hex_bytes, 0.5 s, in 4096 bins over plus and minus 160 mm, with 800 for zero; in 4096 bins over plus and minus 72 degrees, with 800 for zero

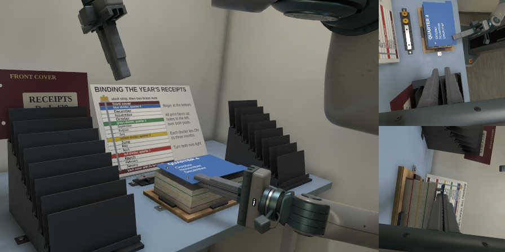R 55 296 748, -84 1 55, -1 -100 0, 1. L -154 58 770, 39 92 -6, 65 -32 -69, 14. Base. Camera 383, 2 21 98, 100 -10 0

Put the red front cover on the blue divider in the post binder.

800800800800800800FFF4C048C46D8567C0817E3F800800800
